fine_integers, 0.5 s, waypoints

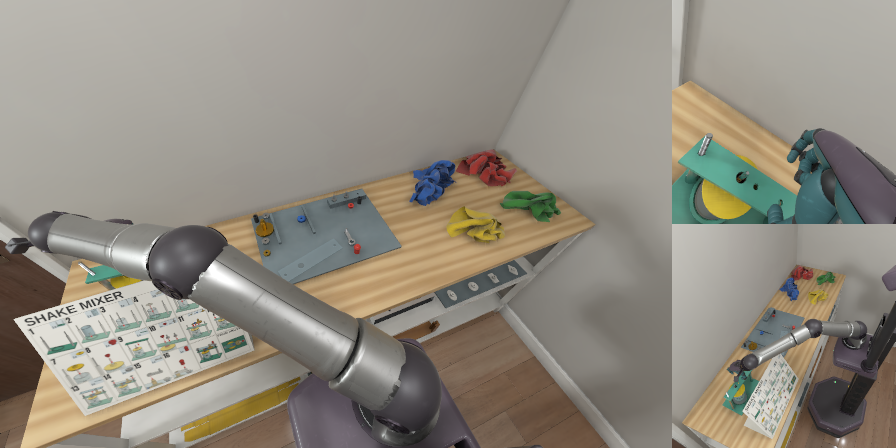R 621 495 232, 1 1 -100, 100 -7 0, 36, tips 15 12 111, 15 81 112, 6 44 74, -10 40 66, -22 39 59. Base. Camera 15 128 833, 61 -25 -75, -37 -93 0
62129,49498,23214,-22935,-21369,-215,3551,1535,1204,11142,1529,8135,11231,619,4375,7408,-1017,3991,6611,-2174,3882,5939,0,0,0

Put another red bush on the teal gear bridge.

62147,49494,23201,-22934,-21371,-215,8640,1589,-942,12380,2249,10445,12440,591,9630,12525,-1022,3987,6600,-2149,3876,5944,0,-4,0
